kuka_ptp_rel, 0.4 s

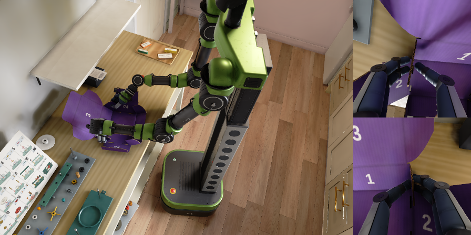R joints -4 -2 91 49 -54 59, 598 -125 926, 69 1 -72, 1 -100 0, 0, tips 0 -8 144, 12 6 146, -12 5 146. L joints -4 23 66 40 -87 90, 609 118 916, 2 0 -100, -3 -100 0, 9, tips 0 14 145, 12 -13 146, -12 -11 147. Torso joints 771. Base. Camera 286 1043 2434, -5 -59 -80, -99 -4 9

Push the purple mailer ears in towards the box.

R: PTP_REL {A1 -0.01, A2 -0.07, A3 0.11, A4 -0.01, A5 -0.01, A6 0.02}
R: GRIP(0.6)
L: PTP_REL {A1 0.00, A2 -0.09, A3 0.19, A4 0.00, A5 -0.06, A6 0.05}
L: GRIP(0.0)
L: SET_thumb({thumb_x 0.0, thumb_y -5.4, thumb_z 1.0})
L: SET_index({index_x 0.0, index_y 4.4, index_z 1.1})
L: SET_middle({middle_x 0.0, middle_y 5.2, middle_z 0.2})
